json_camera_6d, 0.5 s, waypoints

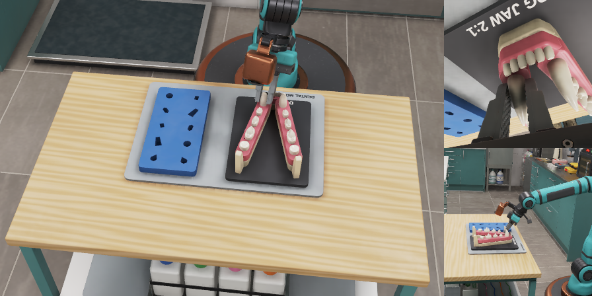R 102 -122 1498, -15 93 35, 94 24 -24, 17. Camera 1983, -1 -66 -76
{"arm": {"position": [0.102, -0.122, 1.498], "rotation": [0.305, -0.292, 0.907, 0.941, 0.241, -0.238], "gripper": 0.017}}

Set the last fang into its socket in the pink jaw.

{"arm": {"position": [0.102, -0.122, 1.498], "rotation": [0.300, -0.302, 0.905, 0.941, 0.252, -0.228], "gripper": 0.028}}
